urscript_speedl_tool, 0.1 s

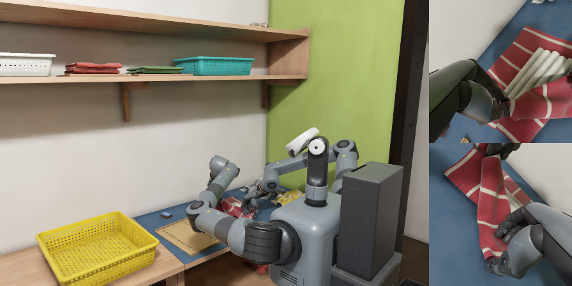R 167 646 1408, 0 100 1, -70 -1 71, 36, tips 17 19 124, 26 72 125, 6 72 124, -15 73 121. L 11 578 1418, 7 99 -11, 30 -13 -94, 0, tips 17 -37 124, 24 -52 125, 6 -50 126, -13 -48 121. Base. Camera 663, 0 20 98, 100 2 0

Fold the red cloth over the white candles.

speedl(in_tool([-0.001, 0.013, 0.000, 0.00, 0.00, 0.00]), a=5) # right
rq_move(181) # right
set_thumb([0.000, 0.021, 0.001]) # right
set_index([-0.001, -0.015, 0.000]) # right
set_middle([0.000, -0.015, 0.000]) # right
set_ring([0.001, -0.015, 0.000]) # right
speedl(in_tool([0.000, 0.000, 0.000, 0.00, 0.00, 0.00]), a=5) # left
rq_move(255) # left
set_thumb([0.000, 0.000, 0.000]) # left
set_index([0.000, 0.000, 0.000]) # left
set_middle([0.000, 0.000, 0.000]) # left
set_ring([0.000, 0.000, 0.000]) # left
set_base([0.000, 0.000, 0.00])
